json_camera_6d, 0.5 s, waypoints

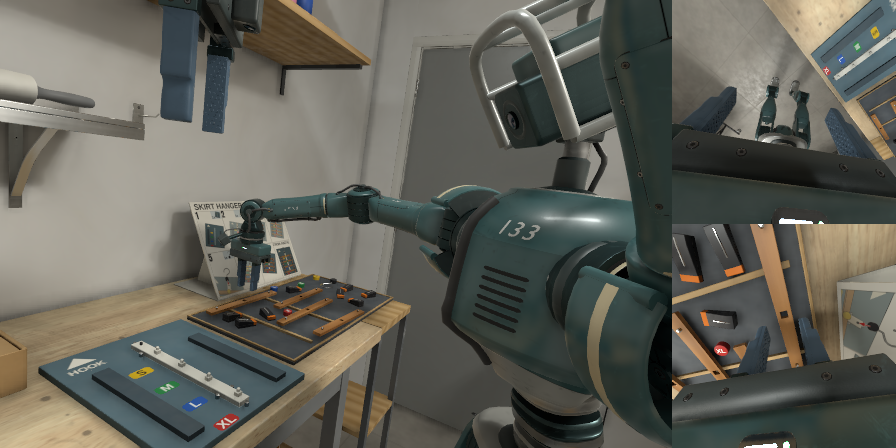R -247 167 1082, -12 98 15, -84 -18 51, 37. L -120 -97 340, -13 98 15, -9 -16 98, 110. Base. Camera 425, 13 -98 -15
{"right": {"position": [-0.247, 0.167, 1.082], "rotation": [-0.530, 0.064, -0.846, -0.839, -0.184, 0.512], "gripper": 0.037}, "left": {"position": [-0.120, -0.097, 0.340], "rotation": [-0.988, -0.111, -0.110, -0.092, -0.159, 0.983], "gripper": 0.110}, "base": [0.000, 0.000, 0.000]}

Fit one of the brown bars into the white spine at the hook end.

{"right": {"position": [-0.255, 0.209, 1.087], "rotation": [-0.523, 0.061, -0.850, -0.843, -0.187, 0.505], "gripper": 0.037}, "left": {"position": [-0.120, -0.097, 0.340], "rotation": [-0.988, -0.111, -0.110, -0.092, -0.159, 0.983], "gripper": 0.110}, "base": [0.000, 0.000, 0.000]}
